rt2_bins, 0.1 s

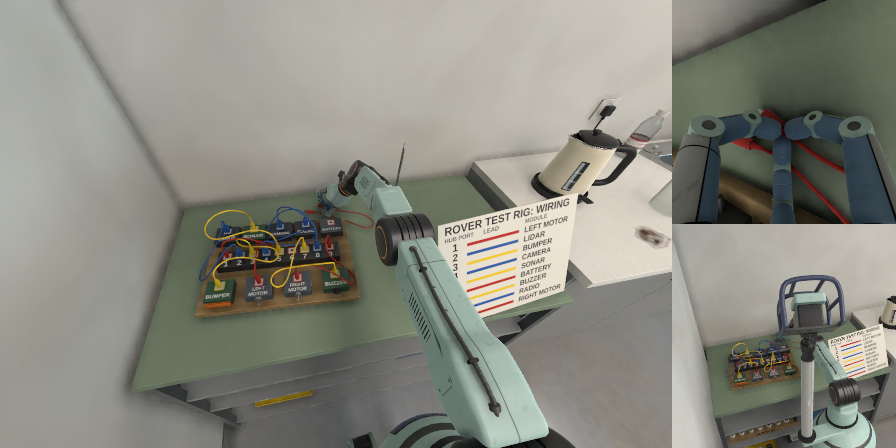R 791 104 857, 37 45 -81, -53 -62 -58, 7, tips 0 -12 132, 8 5 133, -11 4 132. Base. Camera 48 196 1554, 67 -12 -73, -18 -98 0

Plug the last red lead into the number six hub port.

0 128 128 130 128 128 128 255 128 128 128 128 128 128 128 128 128 128 128 128
